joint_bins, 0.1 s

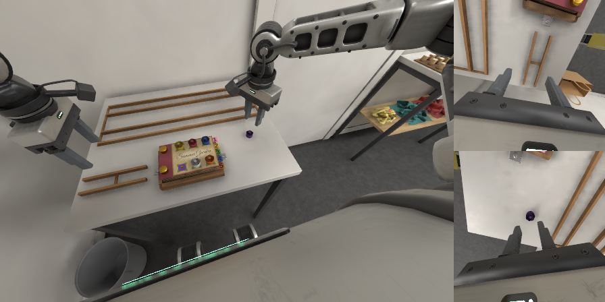R joints 106 47 -114 106 -83 76 119, 433 -208 868, 0 0 -100, 89 46 0, 34. L joints 92 57 -89 113 92 -92 -36, 407 236 907, 0 0 -100, -100 3 0, 70. Torso joints 343. Base. Head -17 55. Camera 109 -21 1205, 55 -17 -82, -29 -96 0

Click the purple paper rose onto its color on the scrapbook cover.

123 126 126 127 124 123 129 78 128 128 128 128 128 128 128 162 128 128 128 128 128 128
